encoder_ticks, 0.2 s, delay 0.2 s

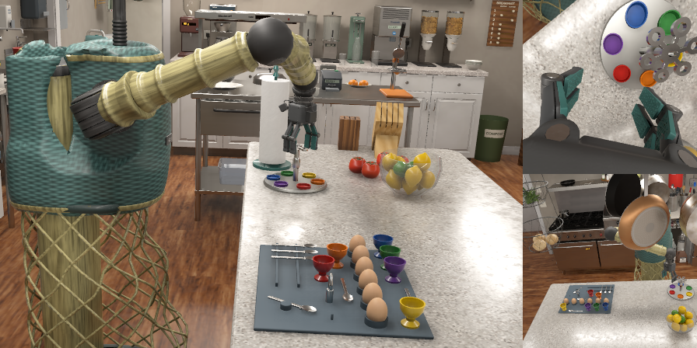R joints 116 10 71 106 -67 -71 -54, 594 176 160, -1 1 -100, 63 78 0, 86. Torso joints 687. Base. Camera 750 -1898 665, -13 95 -28, 99 15 4
3373,2167,2857,3252,1284,1245,1436,86,687,0,0,2048

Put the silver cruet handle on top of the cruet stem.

3387,2280,2820,3317,1265,1241,1446,80,686,0,0,2048
